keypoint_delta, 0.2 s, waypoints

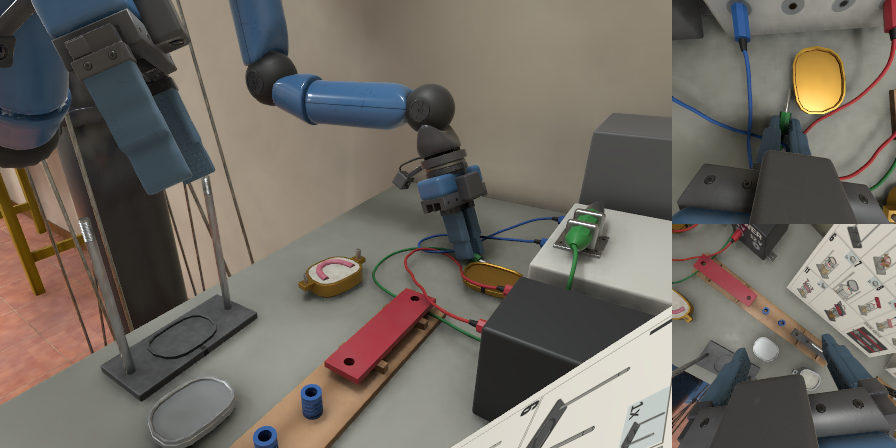R -118 95 313, 37 91 -21, 14 -27 -95, 94. L 193 335 608, 25 91 -34, -81 0 -59, 13. Base. Camera 354, -2 42 91, 100 4 0

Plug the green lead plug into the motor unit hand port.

R500499500499501499502500500 L497464479509500508487500493 B500500500
